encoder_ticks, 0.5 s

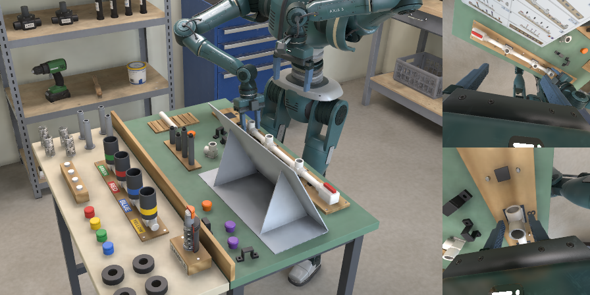R joints 71 22 -114 118 -128 63 32, 281 -12 40, 6 19 -98, -97 26 0, 50. L joints -34 130 43 118 120 -77 50, 383 242 344, 0 0 -100, 0 -100 0, 110. Torso joints 490. Base. Camera 1554 1145 997, -59 -61 -52, -72 69 1
2854,2304,754,3395,590,2768,2414,50,1656,3530,2543,3387,3410,1173,2619,110,490,0,0,2048

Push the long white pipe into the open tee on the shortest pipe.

2926,2343,783,3460,666,2796,2400,36,1656,3530,2543,3386,3410,1174,2619,110,490,0,0,2048
